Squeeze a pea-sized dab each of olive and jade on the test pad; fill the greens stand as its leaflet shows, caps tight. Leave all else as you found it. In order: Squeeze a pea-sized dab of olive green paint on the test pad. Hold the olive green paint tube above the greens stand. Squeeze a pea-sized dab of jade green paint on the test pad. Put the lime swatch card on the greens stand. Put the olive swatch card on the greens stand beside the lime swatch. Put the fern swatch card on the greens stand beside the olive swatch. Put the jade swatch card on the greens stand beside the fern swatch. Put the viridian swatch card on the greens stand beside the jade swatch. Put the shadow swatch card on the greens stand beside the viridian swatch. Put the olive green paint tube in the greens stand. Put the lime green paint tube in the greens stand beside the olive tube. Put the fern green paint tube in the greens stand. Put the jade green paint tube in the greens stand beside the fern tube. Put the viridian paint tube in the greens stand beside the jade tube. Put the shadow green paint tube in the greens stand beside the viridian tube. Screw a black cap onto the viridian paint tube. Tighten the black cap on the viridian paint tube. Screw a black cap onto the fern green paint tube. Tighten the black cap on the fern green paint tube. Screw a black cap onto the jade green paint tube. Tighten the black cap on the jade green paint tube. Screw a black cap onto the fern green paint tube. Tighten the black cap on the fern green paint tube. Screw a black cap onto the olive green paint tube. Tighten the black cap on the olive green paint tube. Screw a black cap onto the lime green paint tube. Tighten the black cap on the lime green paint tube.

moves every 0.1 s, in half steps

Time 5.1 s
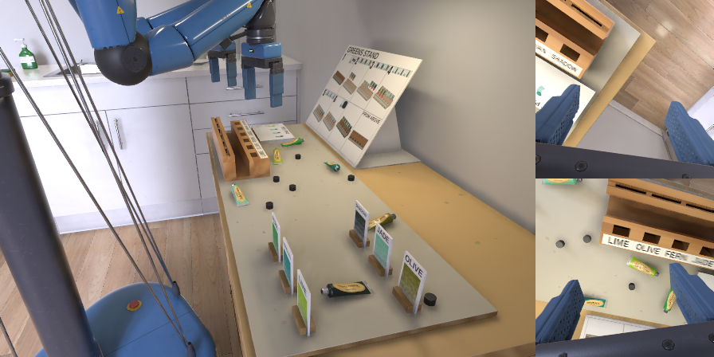C525 R495547463500600500440500580094e436513415 L462551548500600500440500580094e393508511

hold
B497497498
B489491493
B480484488
B476481486
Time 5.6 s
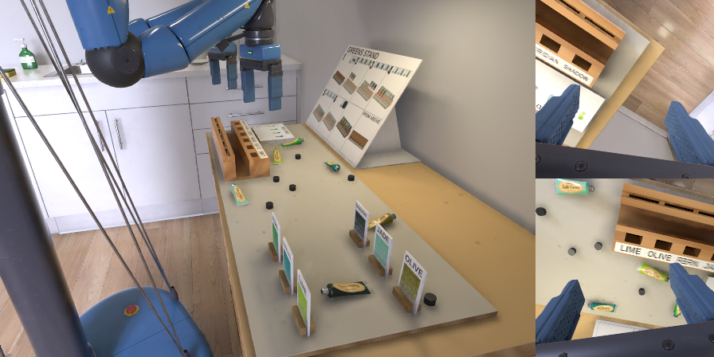C525 R494547454500600499442501581094e434513409 L463552540500600499442500581094e393508505

B479482487
B487489492
hold
hold
hold
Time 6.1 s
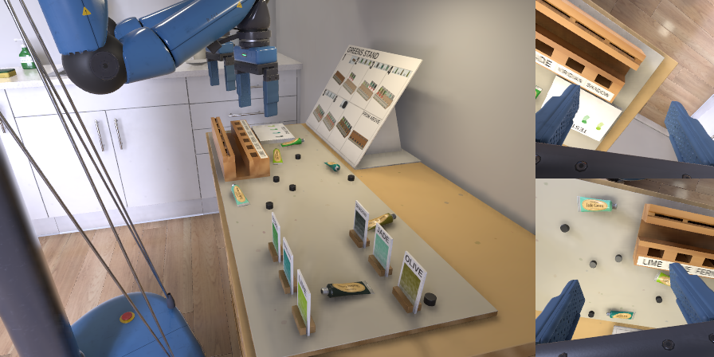C525 R492547445500600500443500582094e431513399 L463551531500600500443500582094e392508497

hold
hold
hold
hold
hold
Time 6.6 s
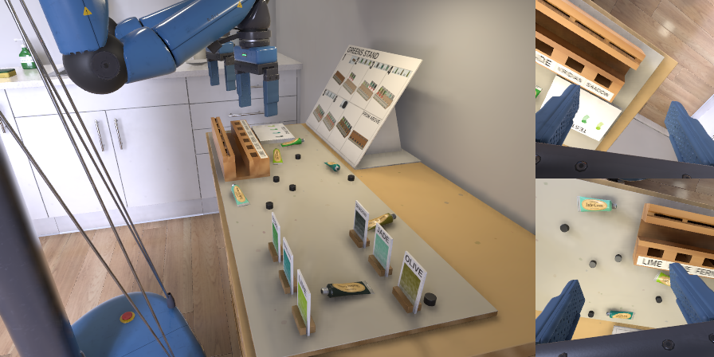C525 R492547444500600500443500583094e432513400 L463551531500600500444500583094e392508497

hold
hold
R500504503 L500506503
R499516496e500518500 L499516496e500518500
R499532493e500536500 L499530493e500536500
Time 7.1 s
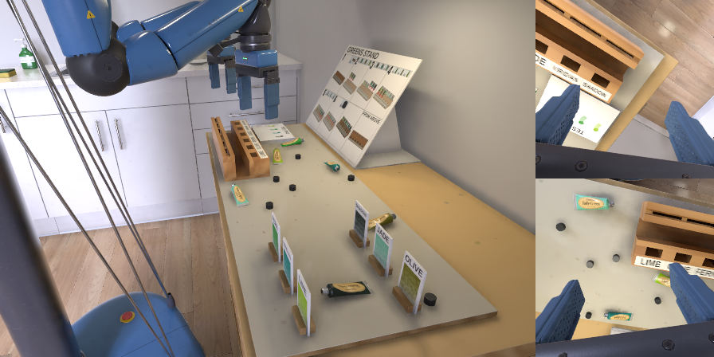C525 R492550445500600500443500582094e432515400 L463554532500600500443500582094e392510498

R500540497e500544500 L500538497e500544500
R501536501e501540501 L501536501e501538501
R500526503e500528500 L500526503e500526500
hold
hold
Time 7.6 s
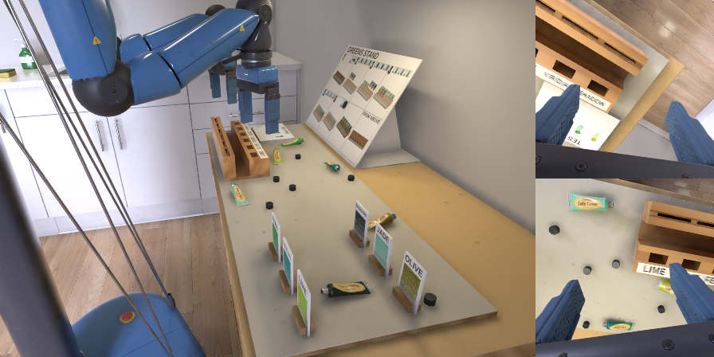C525 R493557445500600500443500582094e432523400 L463561532500600500443500582094e392518497

R499498499 L499498499
hold
hold
R510504493501502499460 L493500493500500497500
R520508483501504496460 L480500483503500494500
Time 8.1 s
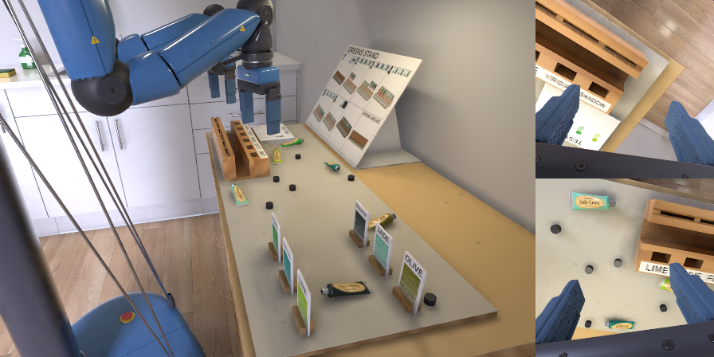C525 R494557444501600501444500583094e431523399 L462561530501600500443501582094e391518497

R534514464501506499460 L462500467506500489500
R552518447500508500460 L451498456507500485500
R570522432499510501460 L448498453506500483500
R584524420499512501471 L455498460504500484500
R590526415499514501500 L472500474504500490500
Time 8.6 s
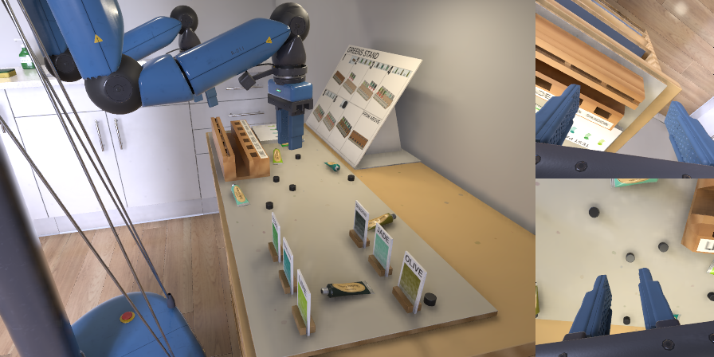C525 R511563427500600501452499588031e437522400 L450560520515599506444504583094e371523487

R593526415497516500500 L487502487
R593526415499516499500
R590526415499514499500
R587530415499514499500
R584534420499514499500
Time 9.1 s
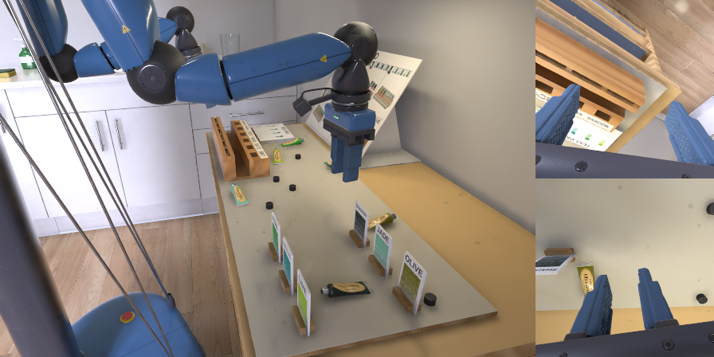C525 R536571404499600500465499594031e455518398 L449560519516599507444503583094e368523486

R570536434499512499500
R556532448499508499500
R536522465499506499500
R520510480
R509504494
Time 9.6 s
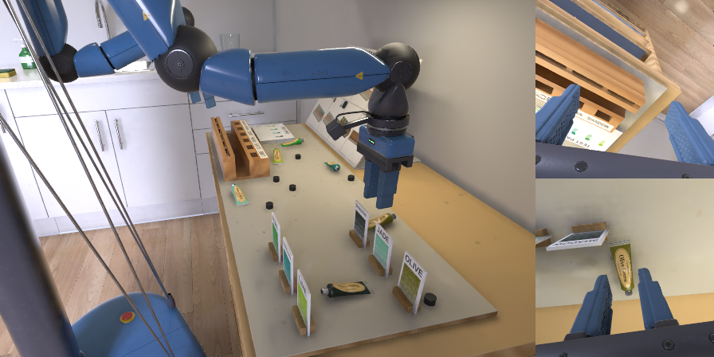C525 R547578393499600500471500596031e467513395 L449560519516599507444503583094e368523486

L497498500
hold
hold
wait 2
R499498499
L500500497
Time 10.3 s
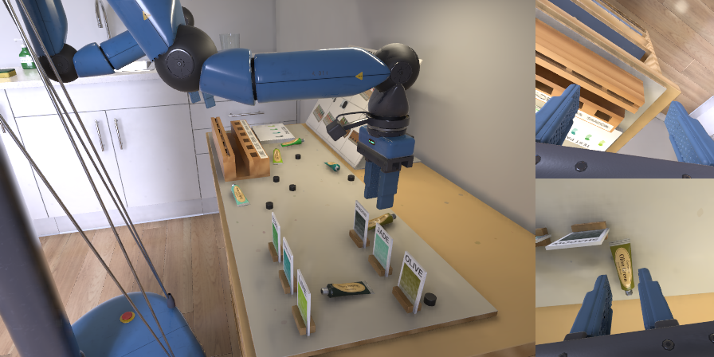C525 R547578393500600500471500596031e468513395 L449560519516599507444503583094e368523486

hold
hold
hold
R497500506
R494500514
R491500520
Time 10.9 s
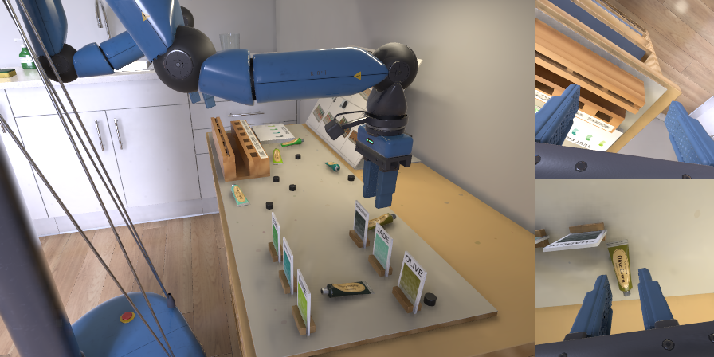C525 R547578394500600500471500596031e467513395 L449560518516599507444503583094e368523486

R491500520501498499500
R494500517
R497498511
R497500506
hold
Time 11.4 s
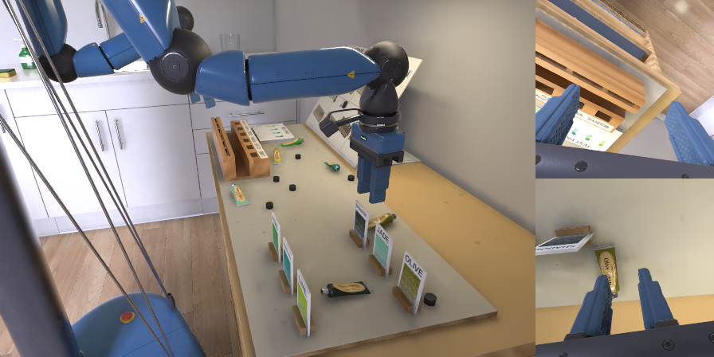C525 R545578398500600500470500595031e465514396 L449560518516599507444503583094e368523486

hold
hold
R503504494
R507510487
R509520483500502500500
R512528480
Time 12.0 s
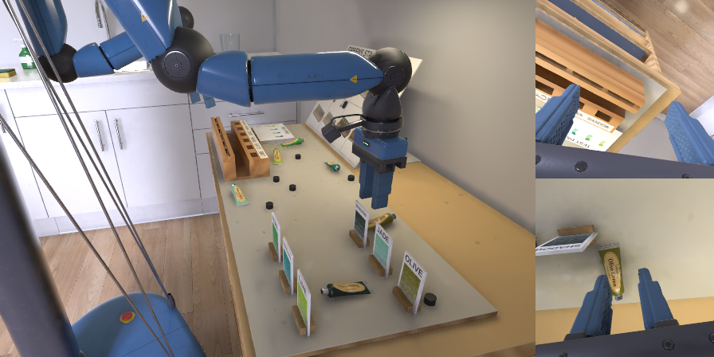C525 R546580396500600500470500595031e467513395 L449560519516599507444503583094e368523486

R510536482
R506540486500502500500
R503532494
R501522499
R500512500
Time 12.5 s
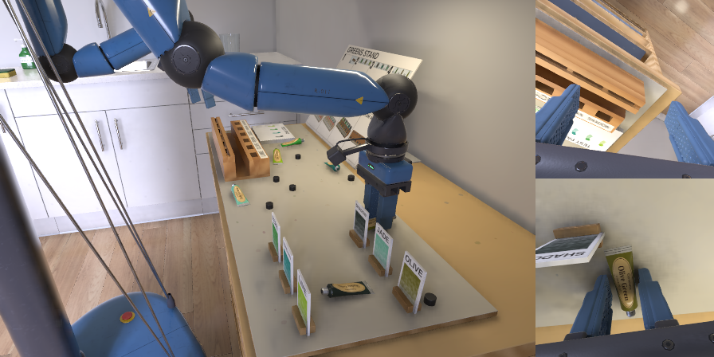C525 R548589393500600501472499596031e470511394 L449560518516599507444503583094e368523486

R500504500
hold
R499500499500500500497
R499500499500500500496
R500500500500500500508
hold
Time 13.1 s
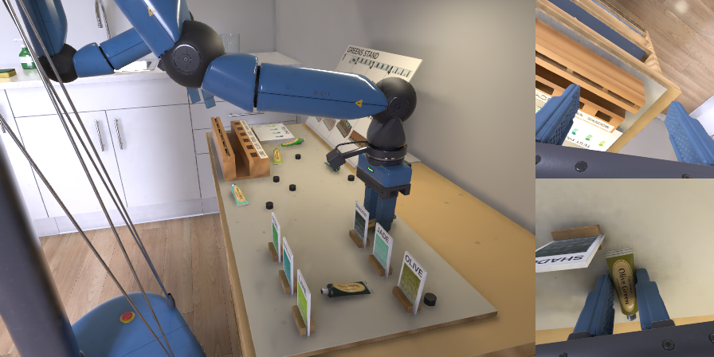C525 R548590393500600500472500596027e470511394 L449560518516599507444503583094e368523486

R500498500500500500497
hold
hold
R500500500500500500496
R500500500500500500508
hold
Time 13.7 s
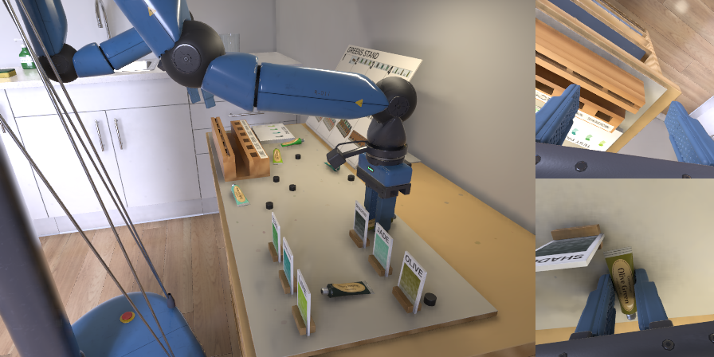C525 R548590393500600500472500596025e470511394 L449560518516599507444503583094e368523486

hold
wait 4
R499494501
R497488506
R490482518503506500500
R481480538507514501500
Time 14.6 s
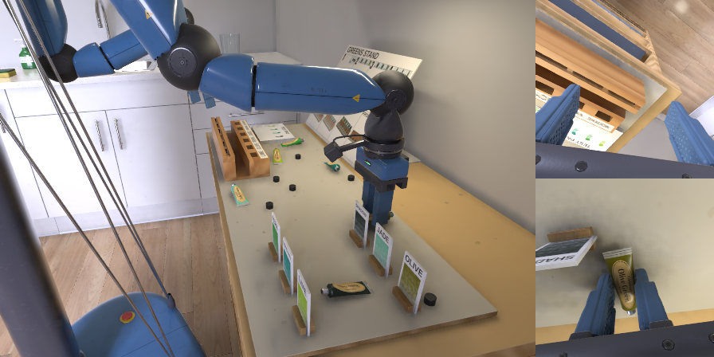C525 R547588395500600501473499596026e469512395 L449560518515599507444503583094e368523486

R469486569514524503500
R459492596518532504500
R451492615521540507500
R445490627525544512500
R445488632527546513500
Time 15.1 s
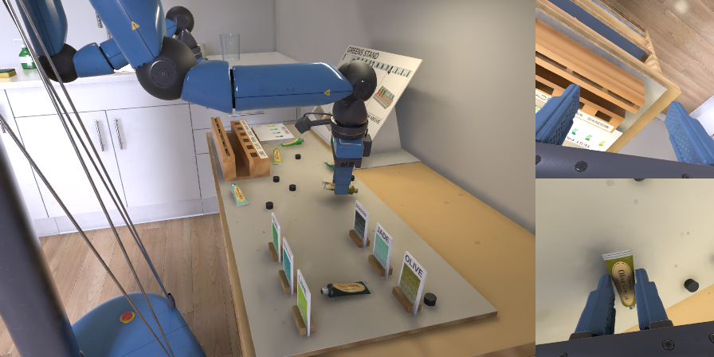C525 R534584425497598521510480597025e458517400 L449560519515599507444503583094e368523486

R446488631527546516500
R448486629525544517500
R449484631527544519500
R450484630527542522500
R455482628525542523500
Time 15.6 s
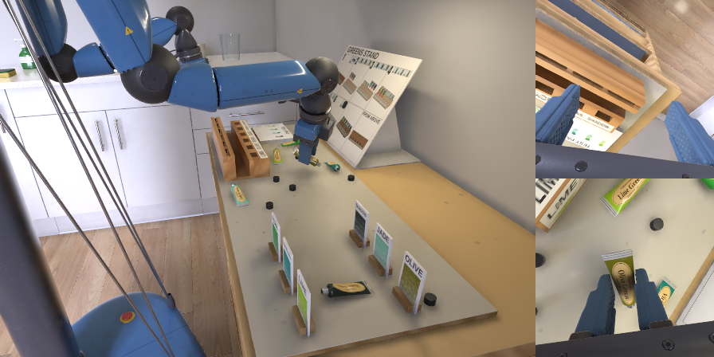C525 R520580461494590544552465578025e450519404 L449560518516599507444503583094e368523486

R455482625525542526500
R455482625527540527500
R456480624525538529500
R459480621524538530500
R459482618524536533500
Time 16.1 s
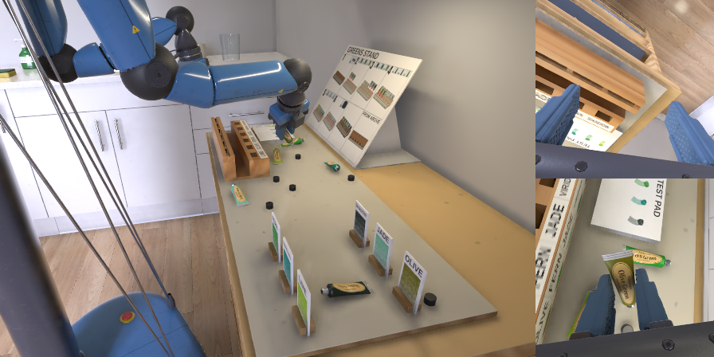C525 R509576491492577563582469548025e448519410 L449560518516599507444503583094e368523486

R459480618524534536500
R460482614524532536500
R465488607522530534500
R471500590518524530500
R478512569514518526500
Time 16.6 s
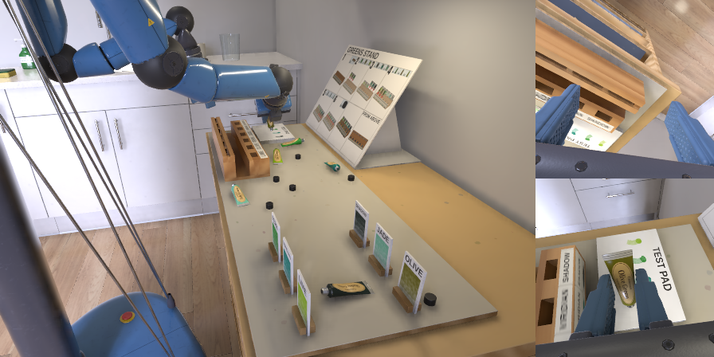C525 R498574522489559580598494517025e450516420 L449560519516599507444503583094e368523486

R487520544510512516500
R494520523506508509500
R497514508
hold
hold
hold
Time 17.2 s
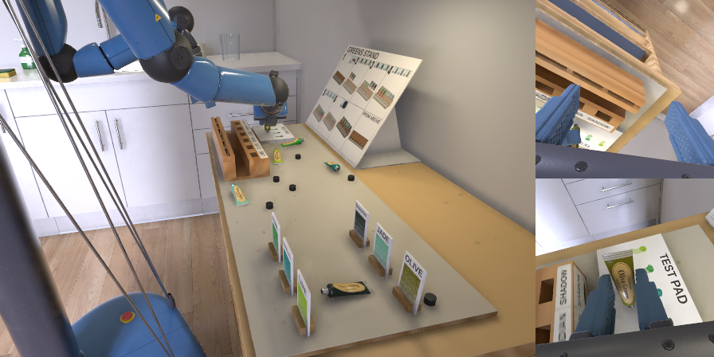C525 R496577527490556582599500512025e452514424 L449560518516599507444503583094e368523486

R500500500500500500504
hold
hold
hold
hold
hold
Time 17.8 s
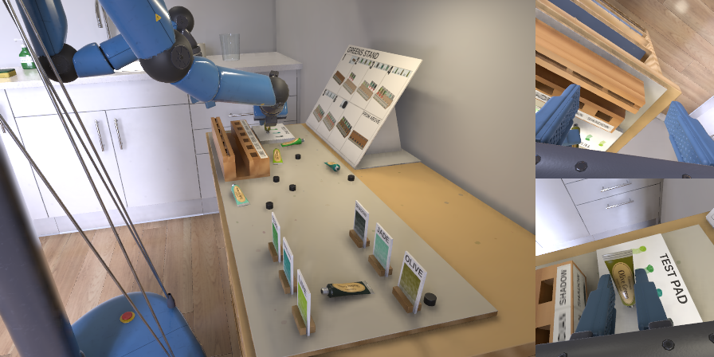C525 R496577527490556582599500512025e452514424 L449560518516599507444503583094e368523486

hold
hold
hold
hold
hold
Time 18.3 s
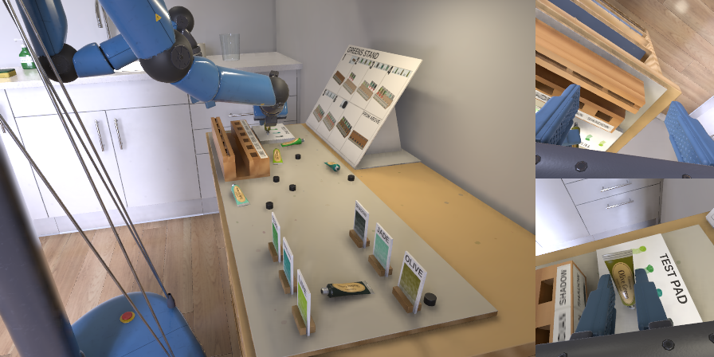C525 R496577527490556582599500512025e452514424 L449560519516599507444503583094e368523486

hold
hold
R500500500500500500507
hold
hold
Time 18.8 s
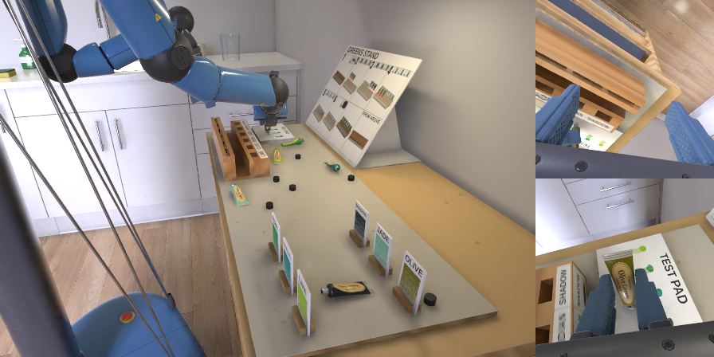C525 R496577527490556582599500512025e452514424 L449560518516599507444503583094e368523486

hold
hold
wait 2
R500492500
R500486500
R500480500
